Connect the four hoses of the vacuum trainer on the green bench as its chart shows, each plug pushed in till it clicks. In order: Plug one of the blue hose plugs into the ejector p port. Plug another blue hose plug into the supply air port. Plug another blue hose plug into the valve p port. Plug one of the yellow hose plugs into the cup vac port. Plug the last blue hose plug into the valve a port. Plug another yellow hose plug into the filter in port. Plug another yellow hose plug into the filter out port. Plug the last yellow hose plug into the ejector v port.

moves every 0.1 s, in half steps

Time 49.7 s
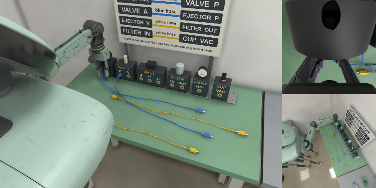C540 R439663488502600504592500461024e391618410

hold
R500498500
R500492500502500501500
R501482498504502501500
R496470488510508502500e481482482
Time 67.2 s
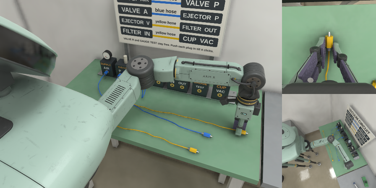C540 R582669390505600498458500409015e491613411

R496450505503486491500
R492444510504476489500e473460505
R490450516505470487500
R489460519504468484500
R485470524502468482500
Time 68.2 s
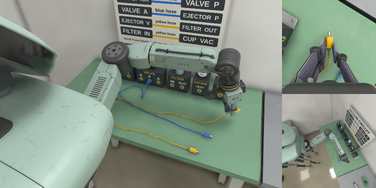C540 R574654401529595513515509402015e471602418

R484502532494464494500e479526516
R485500531493464495500
R484500532493462495500
R486500533491464497500
R488500534489464500500
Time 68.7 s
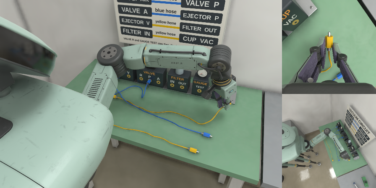C540 R570654410528595515548500412015e466606420

R488500534490464505500
R490500533488466509500e510492495
R497504533488466510500e515494493
R501508532488466510500e522502493
R502516530490466511500e528508493
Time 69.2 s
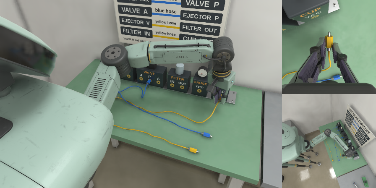C540 R569656419515598511574496433015e469606419

R504524529490466511500e528512493
R508528526490466511500e533514491
R507528522490466511500e536512490
R507522515492472510500
R505516510495480507500
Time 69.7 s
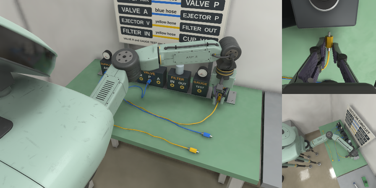C540 R570662425503600505590499457015e478609417

R502508505499488504500
R501502503
hold
hold
R502500507498498499500
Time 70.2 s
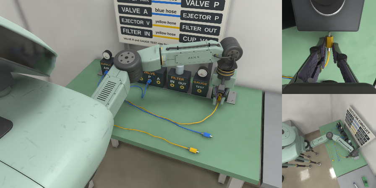C540 R571663426502600505592500460015e480610416

R503502514
R503502514
R505500510
R505500508
R505500510
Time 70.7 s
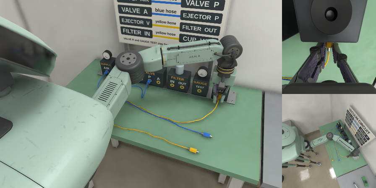C540 R572663429502600504592500461015e481611416

R506500513
R507502515
R508502518
R510502520
hold
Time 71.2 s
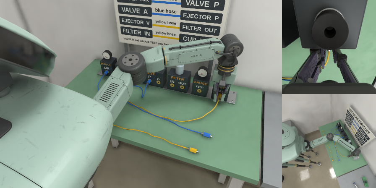C540 R572663430501600502592500461015e483611415

hold
R504502508
R501502503
R500502500
R499500497
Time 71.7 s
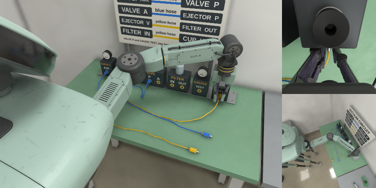C540 R572663430502600504592500461015e482611416

R499500497
hold
hold
R499500497500500500514
hold
hold
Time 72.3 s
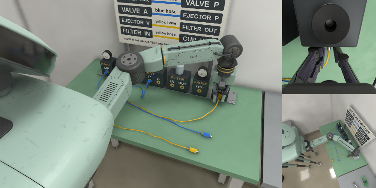C540 R572663430502600504592500461023e482611416

hold
hold
hold
R500496500
R500488500501500498500
R499476497504504495500
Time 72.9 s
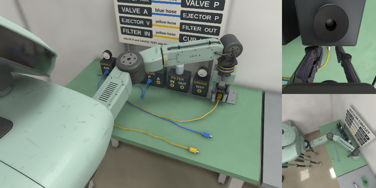C540 R572662430503600504592499461029e481611416

R495464492508514490500e470474506
R493462485512522485500e455470511
R488466481514528484500e448476515
R485476476514530484500e443484516
R484482469516530485500
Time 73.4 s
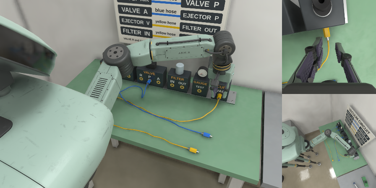C540 R570653426517598514582494443029e470604419

R481490465516530485500
R478496467518530485500
R474500465517532487500
R475500463518532492500e453494506
R475502463516532497500e461492503
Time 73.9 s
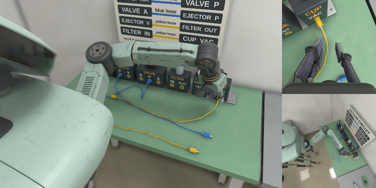C540 R564652416534591523561497421029e455603422

R473502463514534503500e470492502
R471500464512534507500e477494500
R471500462512536509500e481494500
R471500462511536510500
R471500462511536510500e491518507
